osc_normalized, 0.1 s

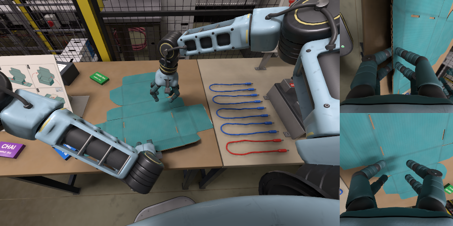R 526 -112 113, 3 13 -99, 25 96 14, 40, tips 19 -28 131, 19 28 131, -19 28 131, -19 -28 131. L 339 6 43, 54 -2 -84, 84 -2 55, 0, tips 19 3 129, 19 -9 131, -19 -9 130, -19 3 129. Base. Camera 124 -21 566, 56 -16 -81, -28 -96 0

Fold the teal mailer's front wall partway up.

[0.000, 0.000, 0.000, 0.000, 0.000, 0.000, 0.28, 0.000, 0.000, 0.000, 0.000, 0.000, 0.000, 0.000, 0.000, 0.000, 0.000, 0.000, 0.000, 0.000, 0.000, 0.000, 0.000, 0.000, 0.000, 1.00, 0.000, 0.000, 0.000, 0.000, 0.000, 0.000, 0.000, 0.000, 0.000, 0.000, 0.000, 0.000, 0.000, 0.000, 0.000]
